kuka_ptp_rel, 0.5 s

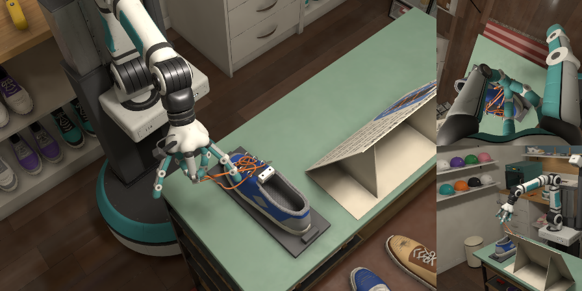R joints 12 -6 104 -10 53 -155, 575 -143 182, 45 -24 -86, -72 48 -51, 2, tips 0 -7 132, 94 -30 143, 5 5 131, -7 9 135, -93 -30 143. Torso joints 454. Base. Camera 1087 -420 1114, -48 33 -81, 66 75 -8

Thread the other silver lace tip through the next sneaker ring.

PTP_REL {A1 -1.93, A2 5.00, A3 -6.77, A4 -1.85, A5 1.96, A6 -4.33}
GRIP(0.0)
